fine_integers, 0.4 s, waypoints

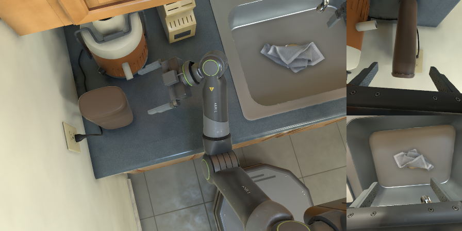R 641 -235 1099, 0 0 -100, 0 100 0, 110. L 550 438 1169, -1 88 -47, -100 -1 0, 110. Camera 291 427 2151, 17 -4 -98, -24 -97 0
64128,-23454,109902,4,-31396,24,11000,55028,43814,116913,-15636,15561,9464,10979

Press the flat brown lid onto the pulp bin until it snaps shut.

done
